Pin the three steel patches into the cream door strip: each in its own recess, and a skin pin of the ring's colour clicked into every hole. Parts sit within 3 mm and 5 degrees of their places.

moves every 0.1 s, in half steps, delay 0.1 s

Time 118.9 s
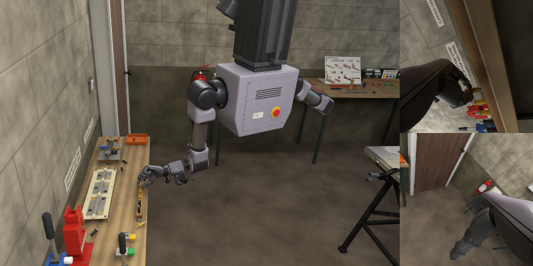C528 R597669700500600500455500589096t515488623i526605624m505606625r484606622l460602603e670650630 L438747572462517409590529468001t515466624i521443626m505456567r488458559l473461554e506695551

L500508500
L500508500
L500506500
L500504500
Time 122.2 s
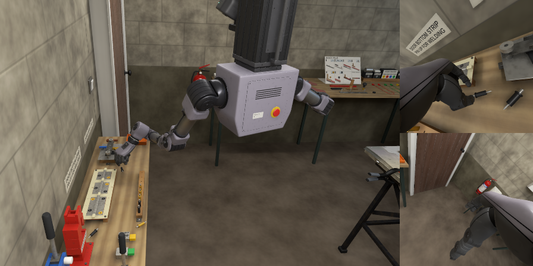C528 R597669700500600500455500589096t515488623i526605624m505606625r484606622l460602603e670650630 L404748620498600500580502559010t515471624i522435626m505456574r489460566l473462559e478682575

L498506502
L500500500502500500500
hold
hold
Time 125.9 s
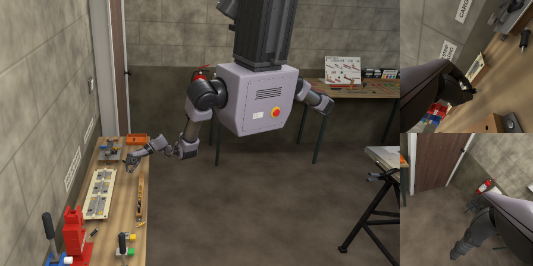C528 R597669700500600500455500589096t515488623i526605624m505606625r484606622l460602603e669650630 L418748604471579446591541511000t514464625i521444626m505455563r488458556l472460551e493689568

L543494458447530512500
L546496455445532513500
L546494453445534515500
L546494451445532513500
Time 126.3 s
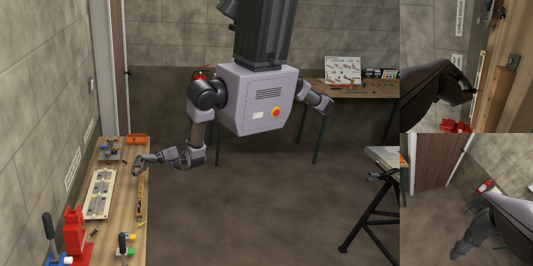C528 R597669700500600500455500589096t515488623i526605624m505606625r484606622l460602603e669650630 L427745594449550430584546472000t514464625i521444626m505455563r488458556l472460551e502693558

L546496451445532513500
L544498452447532514500
L532512463460524510500
L518522477477514506500
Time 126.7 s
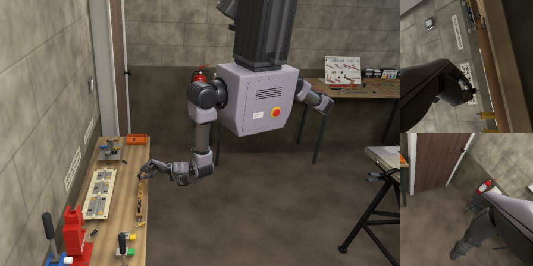C528 R597669700500600500455500589096t515488623i526605624m505606625r484606622l460602603e670650630 L436743585431520430571537440000t514464625i521444626m505455563r488458556l472460551e511696542

L508516491489506502500
hold
L500502500500500500500
hold
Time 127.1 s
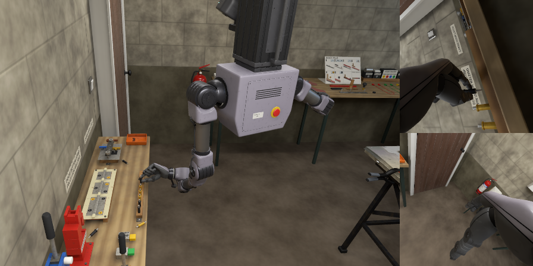C528 R597669700500600500455500589096t515488623i526605624m505606625r484606622l460602603e670650630 L438745582426510433566531432000t514464625i521444626m505455563r488458556l472460551e511696539

hold
L500506498505500505500
L500510498509500508500
L498510500507500505500
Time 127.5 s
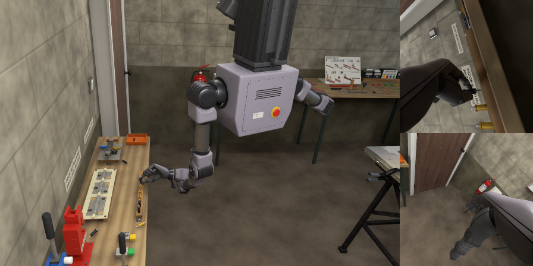C528 R597669700500600500455500589096t515488623i526605624m505606625r484606622l460602603e670650630 L438746582426510434565535432000t514464625i521444626m505455563r488458556l472460551e511696540

L498508502
L500504502
hold
hold
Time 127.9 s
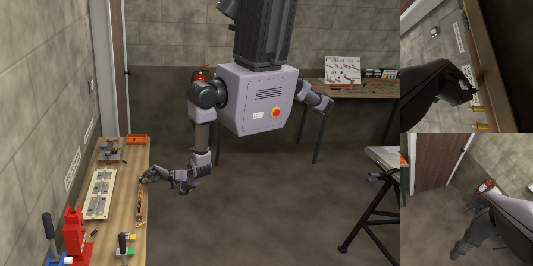C528 R597669700500600500455500589096t515488623i526605624m505606625r484606622l460602603e670650630 L438748582426510434564537433000t514464625i521444626m505455563r488458556l472460551e509696542

hold
L500502498t504489497i499510496r500499499
L500506498
L500508500
L500508502
L500508500
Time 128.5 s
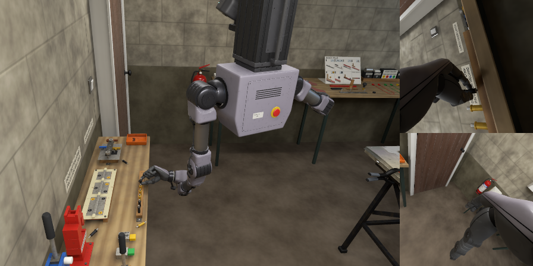C528 R597669700500600500455500589096t515488623i526605624m505606625r484606622l460602603e670650630 L438749582426510434565537433000t515464625i521444626m505455563r488457555l472460551e509696543

L500506500
L500506500
hold
hold
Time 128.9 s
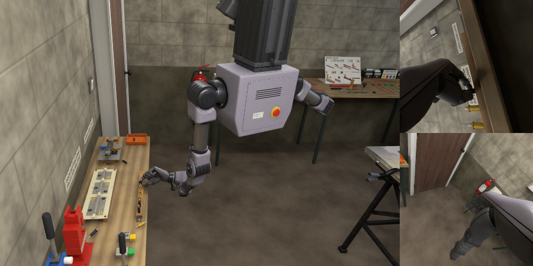C528 R597669700500600500455500589096t515488623i526605624m505606625r484606622l460602603e670650630 L438750582426510434564537433000t515464625i521444626m505455563r488457555l472460551e508696544

hold
L500502500t501494498i499505498
L500504500t500499500i500501500
Lt500501500i500499500
hold
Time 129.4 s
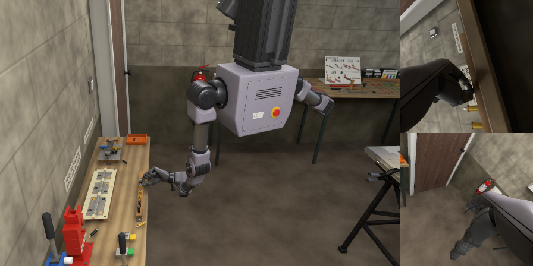C528 R597669700500600500455500589096t515488623i526605624m505606625r484606622l460602603e670650630 L438751582426510434565537433001t514465625i521443626m505455563r488457555l472460551e508696545

Lt501501500i500499500
L502498502t501501500
L514492512t501505500i501495500m500500501r500500501
L524484524t501507499i501493499m500501505r500502505l500501504
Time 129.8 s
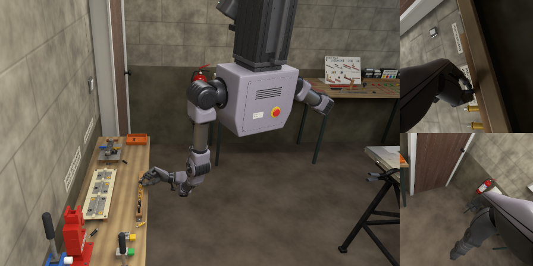C528 R597669700500600500455500589096t515488623i526605624m505606625r484606622l460602603e670650630 L438751583426510434565537433004t515467625i521441626m505455563r488457555l472460551e508696545

L518466525501502496500t500505499m500502507r500501505
L497454520500508490500i500497500m500501507r500501505l500501505
L475466530500520474500m500500506r500501505l500501505
L461486552502532460500r500501505
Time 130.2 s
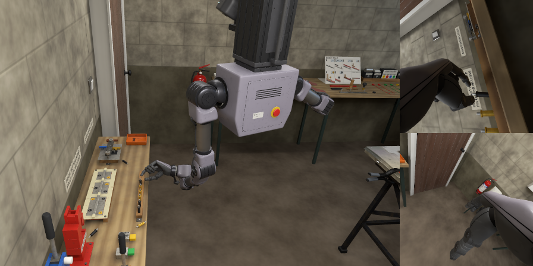C528 R597669700500600500455500589096t515488623i526605624m505606625r484606622l460602603e670650630 L441744587425513436564535432011t515472624i522435625m505457570r488458560l473461555e513696541

L453496563503540454500r500501504l500501503
L451500565502542452500
L451500565502542450500
L451498565504540450500
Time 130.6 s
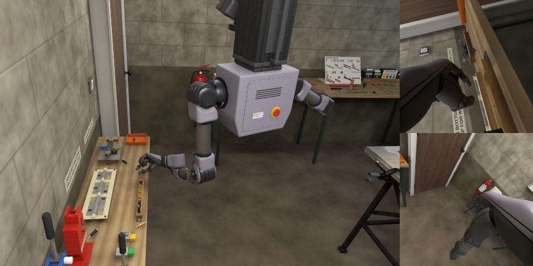C528 R597669700500600500455500589096t515488623i526605624m505606625r484606622l460602603e670650630 L431744601419540457552515416012t515473624i522435626m505457574r489460566l473463559e513696533

L454498559505538454500
L457498554504534460500
L457500552502532462500
L459502550502532462500
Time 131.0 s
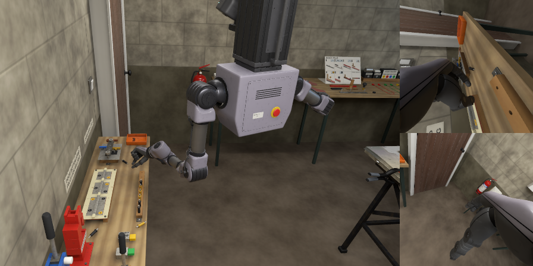C528 R597669700500600500455500589096t515488623i526605624m505606625r484606622l460602603e670650630 L421744615429568480530504405012t515473624i522435626m505457574r489460566l473463560e504696535

L459504552502532460500
L456504558501534456500
L452504561501536454500
L449502565502540452500
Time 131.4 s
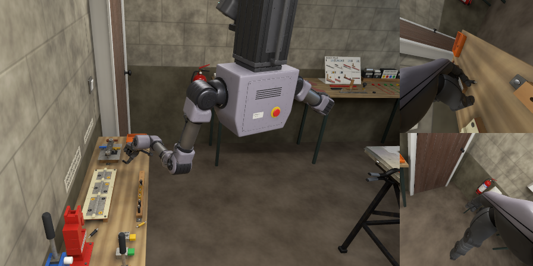C528 R597669700500600500455500589096t515488623i526605624m505606625r484606622l460602603e670650630 L411746629453588498503499400012t515473624i522435626m505457574r489460566l473463560e486693543

L449506563502538452500
L462512547502528462500
L479520527502518476500
L492516511502508488500
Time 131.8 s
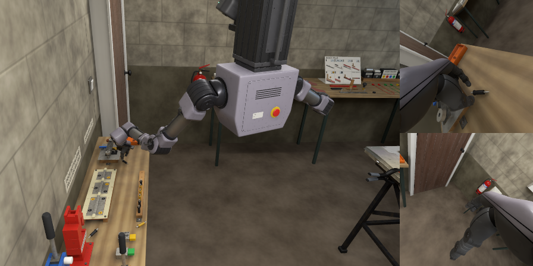C528 R597669700500600500455500589096t515488623i526605624m505606625r484606622l460602603e670650630 L402748641481598507479503402012t515473624i522435626m505457574r489460566l473463560e463680561

hold
hold
hold
hold
L502520500
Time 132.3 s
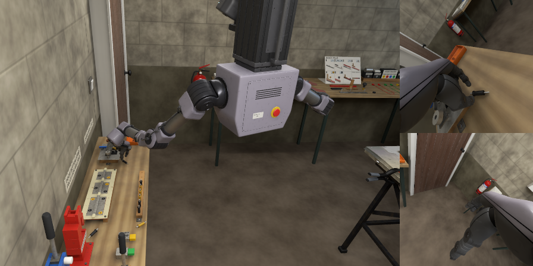C528 R597669700500600500455500589096t515488623i526605624m505606625r484606622l460602603e670650630 L402750642485598508477505403012t515473624i522435626m505457574r489460566l473463560e459676566

L504538499
L502534500500498500500
L500524500
L498512500
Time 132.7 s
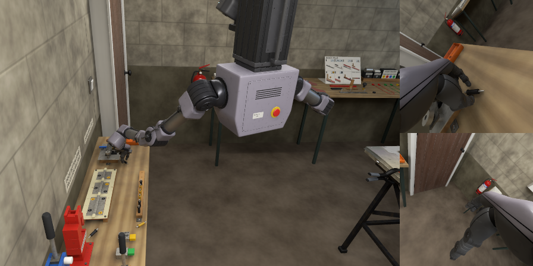C528 R597669700500600500455500589096t515488623i526605624m505606625r484606622l460602603e670650630 L402756642485599508478505403012t515473624i522435626m505457574r489460566l473463560e459674570

hold
hold
Lt500499500i500502500
Lt500496500i500505500
hold
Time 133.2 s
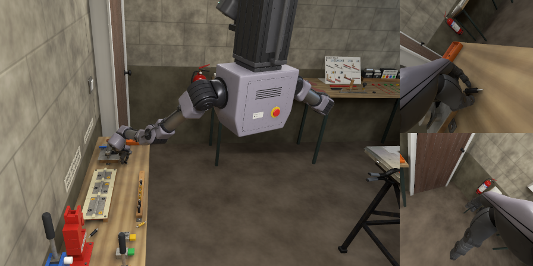C528 R597669700500600500455500589096t515488623i526605624m505606625r484606622l460602603e670650630 L402757642485598508478504403011t515472624i522435626m505457574r489460566l473463560e458673571

Li499506500
Lt500497500i499506499
Lt500497500i499507499
Lt500497501i500506500
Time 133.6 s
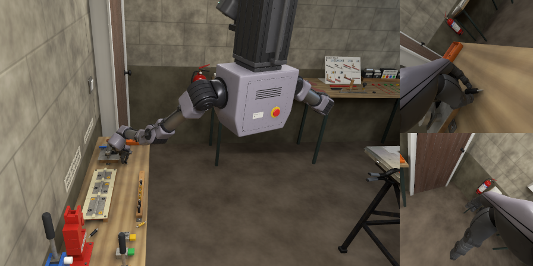C528 R597669700500600500455500589096t515488623i526605624m505606625r484606622l460602603e670650630 L402757642485598508478505403004t515468624i522441626m505457574r489460566l473463560e458673571

Lt500501500i500501500
Lt501496499i500504498r500500499l500500499
L500504498t501492497i500507496m500500497r500500497l500500497
hold
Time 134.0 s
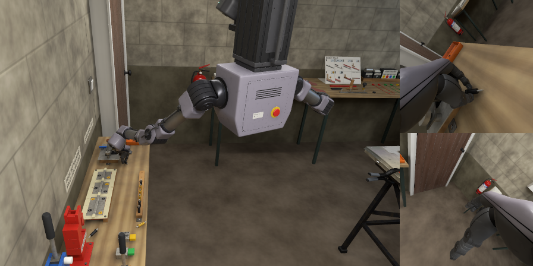C528 R597669700500600500455500589096t515488623i526605624m505606625r484606622l460602603e670650630 L402757642485598508478505403002t515467624i521444625m505457574r489460565l473463559e458673571

Lt500492498i499508498m500500497r500500497l500500497
L502502500m500500497r500500497l500500498
Lt501492498m500500497l500500498
Lm500500497r500500497l500500498
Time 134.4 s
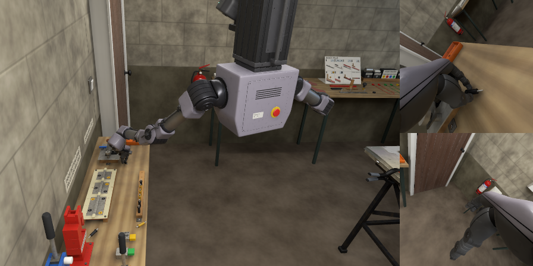C528 R597669700500600500455500589096t515488623i526605624m505606625r484606622l460602603e670650630 L402757642485598508478504403001t514467624i521445625m505457570r489460562l473463556e458673571

L502500498
L505482497496498501500i500506497m500500497r500499497l500499498
L507466493487494504500
L516472486474484510500m500500497r500499498l500499498
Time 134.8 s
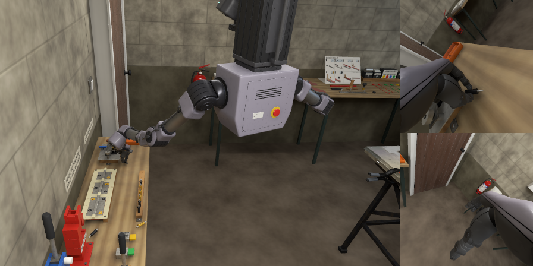C528 R597669700500600500455500589096t515488623i526605624m505606625r484606622l460602603e670650630 L403754641484599505479502402001t514466624i521445625m505457566r488459558l473462553e459675569

L524486480461472516500
L529494474452466519500
L527492474452466521500t502492498m500499499r500499499l500499499
L527492470453466525500
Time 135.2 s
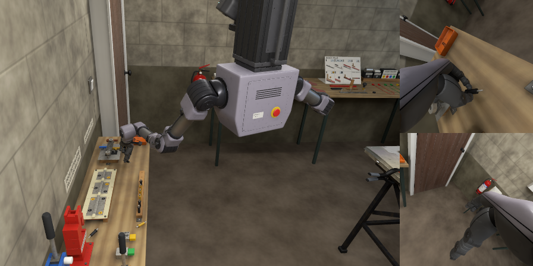C528 R597669700500600500455500589096t515488623i526605624m505606625r484606622l460602603e670650630 L407751635475593472501472404000t514466624i521445625m505456564r488458557l473461552e470682568

L530496466456468531500
L532496463461470538500
L537496461466474545500
L537496459473478552500
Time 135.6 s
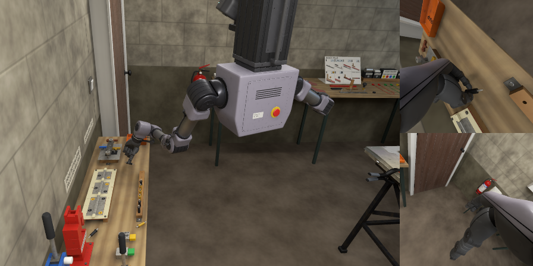C528 R597669700500600500455500589096t515488623i526605624m505606625r484606622l460602603e669650630 L413749626465573441532450420001t515466624i521444625m505456563r488458556l472461551e482684573

L535496459481482558500
L533498459488488561500
L535498461492492562500
L535498459494496562500
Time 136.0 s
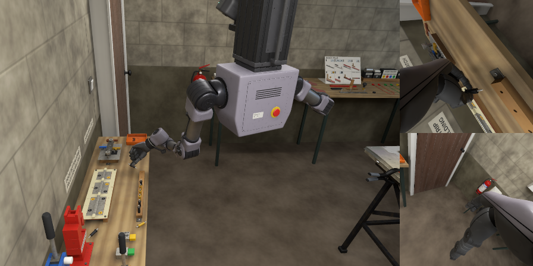C528 R597669700500600500455500589096t515488623i526605624m505606625r484606622l460602603e669650630 L420746617448546428562462431001t515466624i521444625m505456563r488458556l472461551e496689570

L533498457498502562500
L536498453505512559500
L538498452509520556500
L536498451514530551500
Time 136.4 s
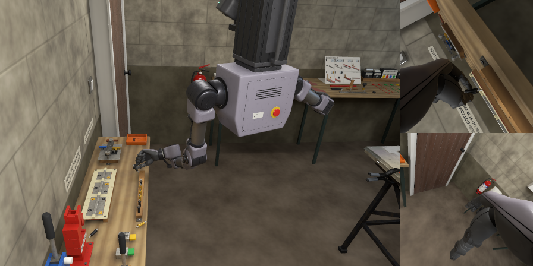C528 R597669700500600500455500589096t515488623i526605624m505606625r484606622l460602603e669650630 L427744607430520431569494428001t515466624i521444625m505456563r488458556l472461551e504693560

L532498453517538545500
L528498452518544537500
L525496457519546533500
L525498456521548534500
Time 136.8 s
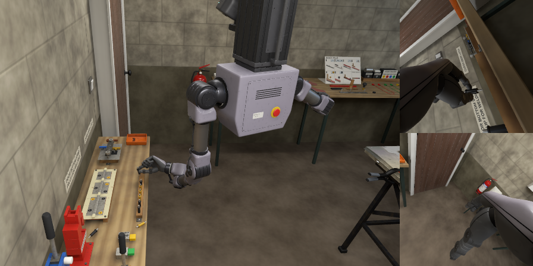C528 R597669700500600500455500589096t515488623i526605624m505606625r484606622l460602603e670650630 L433742599410503456544523413001t515466624i521444625m505456563r488458556l472461551e508696541

L523502457520546530500
L515514468513534520500
L509524483508522513500
L503518494
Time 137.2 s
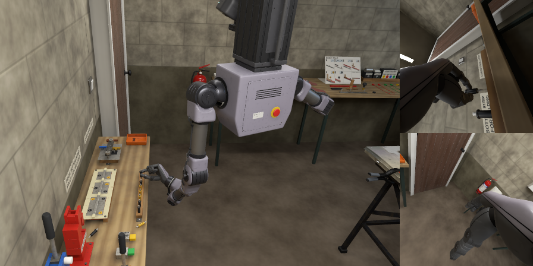C528 R597669700500600500455500589096t515488623i526605624m505606625r484606622l460602603e670650630 L437743592402489483511540409001t515466624i521444625m505456563r488458556l472461551e504695527

hold
Lt502493498i500506498l500499500
L500502500t502496499i500504499m500500501r500500501l500500501
L500502500500500500500t501497499i500503499m500500503r500501502l500500502
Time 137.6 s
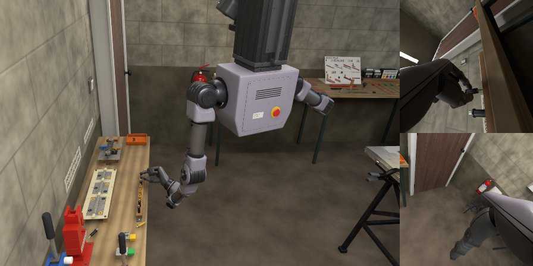C528 R597669700500600500455500589096t515488623i526605624m505606625r484606622l460602603e670650630 L437745592402488485508541409001t515466624i521444625m505456563r488458556l472460551e502695529

Lr500501503l500501503
Lm500500503r500501503
hold
hold
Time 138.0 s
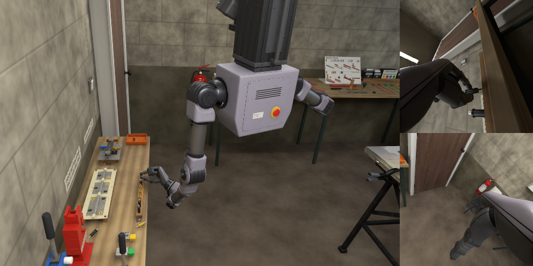C528 R597669700500600500455500589096t515488623i526605624m505606625r484606622l460602603e670650630 L437745592402488485508541409002t515466624i521444625m505456567r488459560l473461554e502696529

L500504498496500501500
L500508498492500501500
L500508498494500499500
L500508498
hold
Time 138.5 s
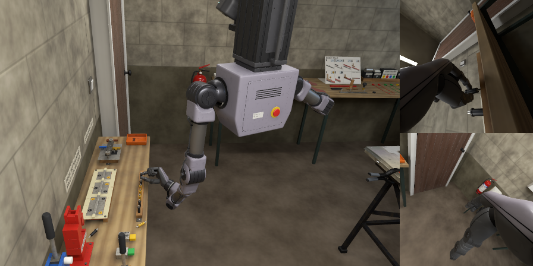C528 R597669700500600500455500589096t515488623i526605624m505606625r484606622l460602603e670650630 L437746592402487486508538408002t515466624i521444625m505456567r488459560l473461554e502695529

hold
hold
L500502500
L500506500
L500508502
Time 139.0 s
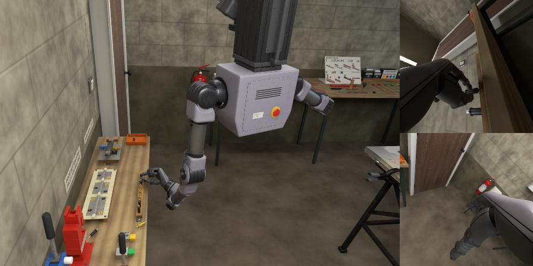C528 R597669700500600500455500589096t515488623i526605624m505606625r484606622l460602603e670650630 L437747591402487486508538408002t515466624i521444625m505456567r488459560l473461554e501696530

L500508502
L500508500
L500508498
L500506500
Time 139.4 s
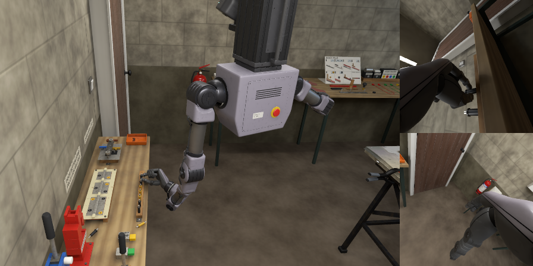C528 R597669700500600500455500589096t515488623i526605624m505606625r484606622l460602603e670650630 L437749591402487486508538408002t515466624i521444625m505456567r488459560l473461554e500696532

hold
hold
hold
L500502500t500497499i500503499m500500501l500500501
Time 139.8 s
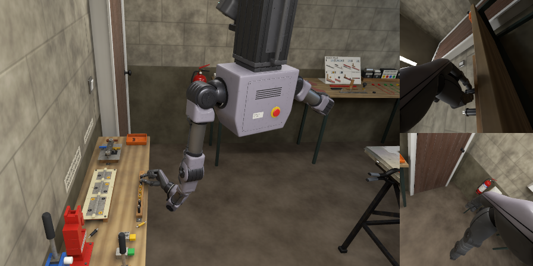C528 R597669700500600500455500589096t515488623i526605624m505606625r484606622l460602603e670650630 L437750591402487486508538408002t515466624i521444625m505456567r488459560l473461554e500696534

L500504500t500499500i500501500l500500501
Lt500501500i500499500m500500499l500500499
Lm500500499l500500499
Lt500501500i500499500
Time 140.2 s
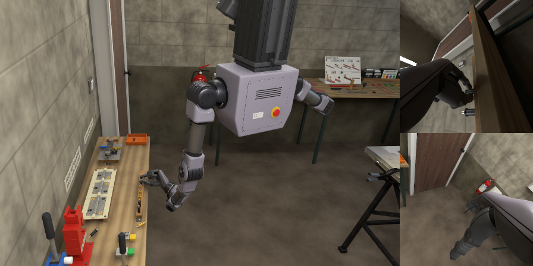C528 R597669700500600500455500589096t515488623i526605624m505606625r484606622l460602603e670650630 L437750592402487486508538408003t515467624i521443626m505456567r488459560l473461554e500696534

L504498501t500501500i500499500
L520492501t500503500i500497500
L534484503t500504500i500494500m500500502r500500502l500501502
L526468500m500501505r500501504l500501504
